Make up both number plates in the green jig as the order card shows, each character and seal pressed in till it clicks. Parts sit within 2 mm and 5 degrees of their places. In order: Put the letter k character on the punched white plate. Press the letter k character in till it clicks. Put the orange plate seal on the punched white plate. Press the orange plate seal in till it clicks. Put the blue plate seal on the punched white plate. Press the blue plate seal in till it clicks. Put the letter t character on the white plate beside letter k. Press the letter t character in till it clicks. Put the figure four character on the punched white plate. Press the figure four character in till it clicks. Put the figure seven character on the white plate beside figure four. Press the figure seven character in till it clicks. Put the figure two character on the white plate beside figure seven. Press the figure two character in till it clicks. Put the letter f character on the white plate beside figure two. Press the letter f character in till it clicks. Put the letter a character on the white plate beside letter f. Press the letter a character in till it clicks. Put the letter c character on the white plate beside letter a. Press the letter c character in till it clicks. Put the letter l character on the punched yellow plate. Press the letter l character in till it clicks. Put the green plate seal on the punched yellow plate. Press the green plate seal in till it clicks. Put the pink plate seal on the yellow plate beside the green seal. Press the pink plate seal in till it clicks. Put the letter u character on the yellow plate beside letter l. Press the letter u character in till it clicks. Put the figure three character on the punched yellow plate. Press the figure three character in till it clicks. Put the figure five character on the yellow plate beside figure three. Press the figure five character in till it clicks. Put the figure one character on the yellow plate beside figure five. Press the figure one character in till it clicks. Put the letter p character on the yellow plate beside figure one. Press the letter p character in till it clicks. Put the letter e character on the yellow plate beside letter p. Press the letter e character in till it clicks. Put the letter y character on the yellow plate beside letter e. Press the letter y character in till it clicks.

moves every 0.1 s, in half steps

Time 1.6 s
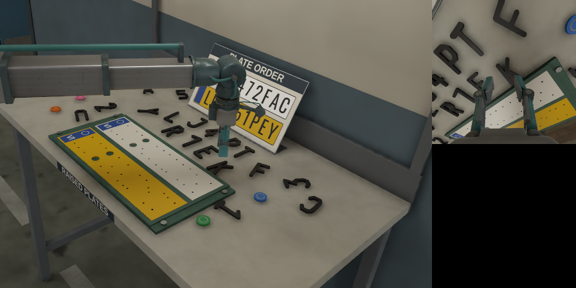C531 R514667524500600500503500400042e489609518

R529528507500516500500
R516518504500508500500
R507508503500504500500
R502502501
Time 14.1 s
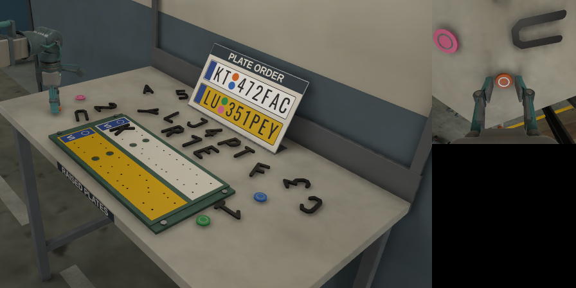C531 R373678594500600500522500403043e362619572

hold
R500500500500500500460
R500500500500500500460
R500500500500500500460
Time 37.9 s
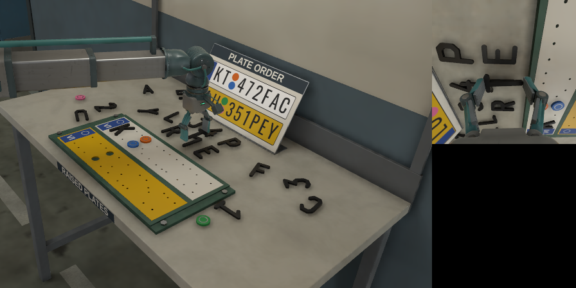C531 R493670547501600500427500432073e466613539

R334500519
R332500518
R336502518
R354506516
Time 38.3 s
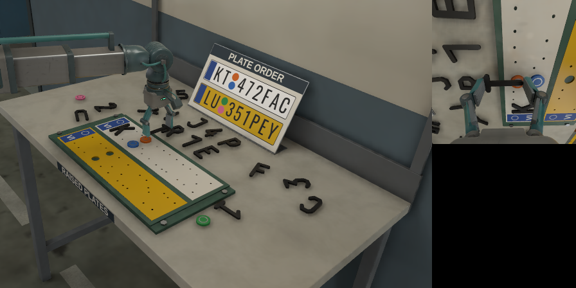C531 R461670551501600500427500432073e438613540

R381510514
R417512509
R448510506
R475508503
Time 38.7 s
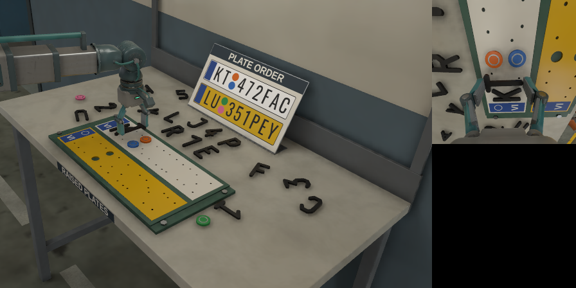C531 R445671553501600500427500432073e423614541

hold
R497502501
hold
hold
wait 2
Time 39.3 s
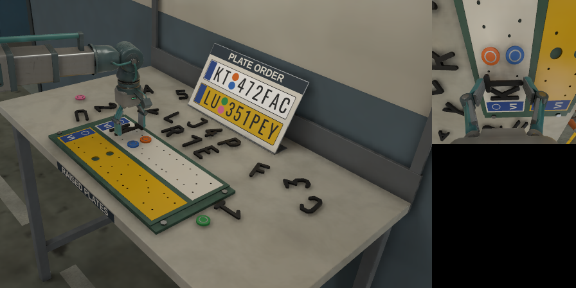C531 R443672554500600500427500432073e421614541

R501512498
R501522498
R500526500
R502520501
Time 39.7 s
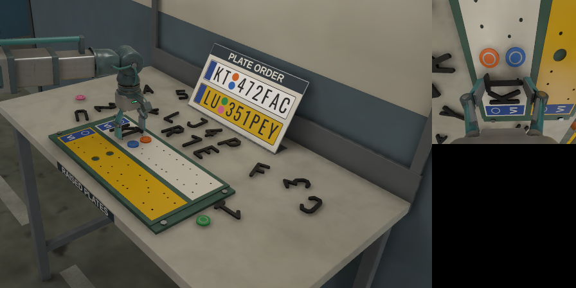C531 R443675553500600500427500432073e422617541

R502516501
R500514500
hold
hold
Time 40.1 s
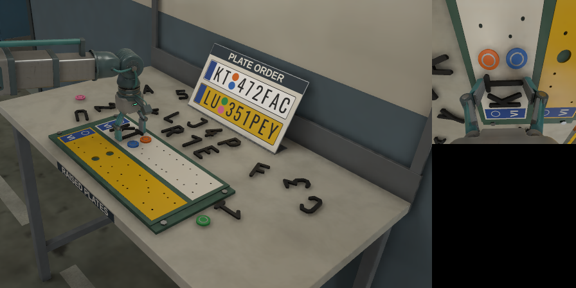C531 R443677553500600500427500432073e422619541

hold
R500502500500500500510
R500502500500500500508
hold
hold
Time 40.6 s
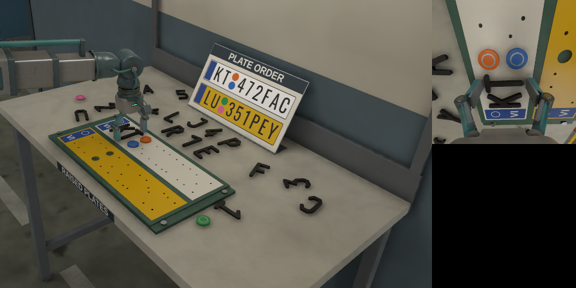C531 R443677553501600500427500432083e422619541

R500494500
R500484500
R500480500
R500484500
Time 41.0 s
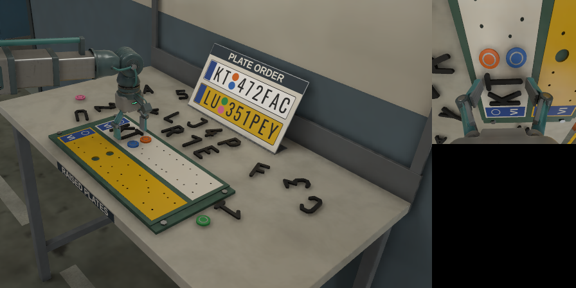C531 R443676553501600500427500432081e422617541

hold
hold
R500500500500500500479
hold
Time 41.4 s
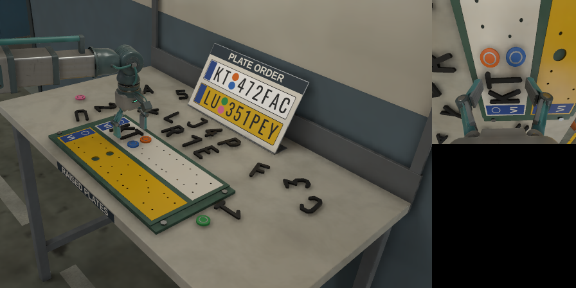C531 R443675553501600500427500432081e422616541

hold
hold
hold
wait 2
R500506500
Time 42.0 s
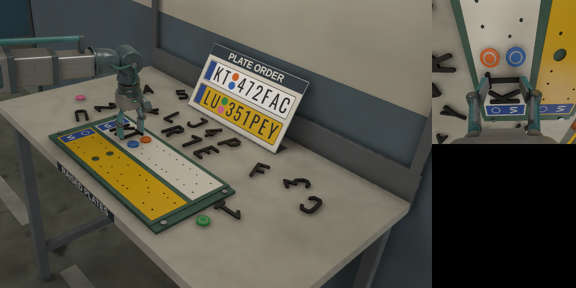C531 R443675553501600500427500432060e422616541

R500514500
R500524500
R498532499
R500534500
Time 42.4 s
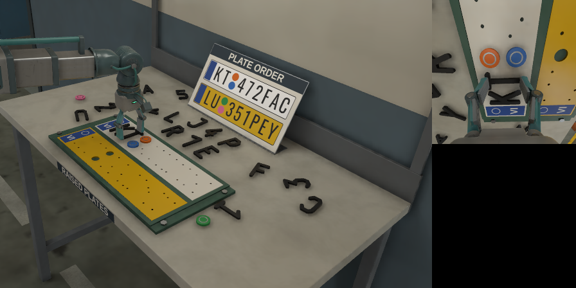C531 R443675553501600500427501432062e422617541

hold
hold
R502508501499500502500
R504486501499498502510
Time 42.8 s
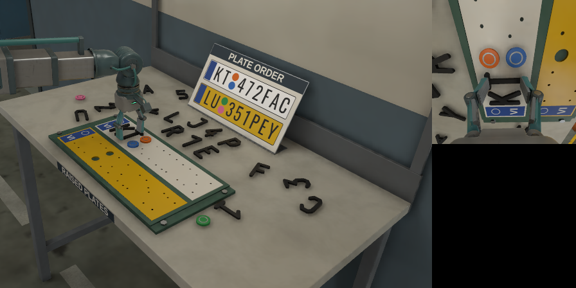C531 R443676553501600500427501432063e422617541

R521470506499490502503
R545456511500478500490
R580458520500462500476
R609472529500448500500
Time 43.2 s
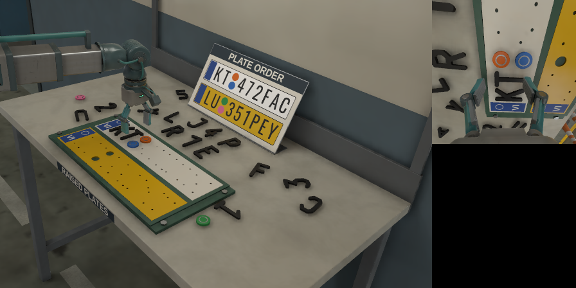C531 R448671554500600500433500426073e428613543

R630484535500436500500
R639492539500432500500
R646498539500430500500
R647500540500428500500
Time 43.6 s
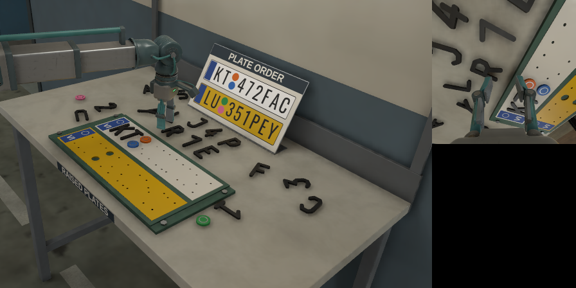C531 R473668561500600500468500405046e451611549

R646500539500428500500
R642502538501430498500
R626508534501438498500
R605512528501448498500
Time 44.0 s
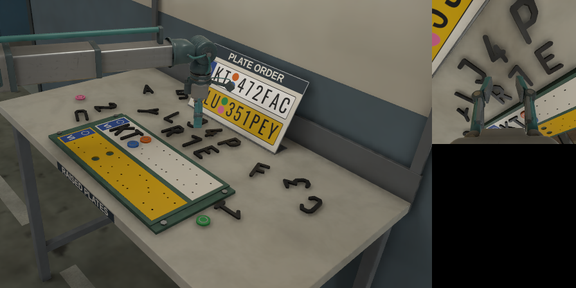C531 R494668567500600500504500400046e474611556

R572514519500464500500
R544512513500476500500
R521508506
hold
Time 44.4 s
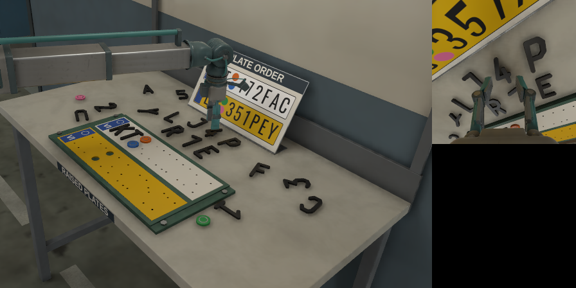C531 R507670570500600500526500403047e484613559

hold
hold
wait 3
R501512503
R503524503
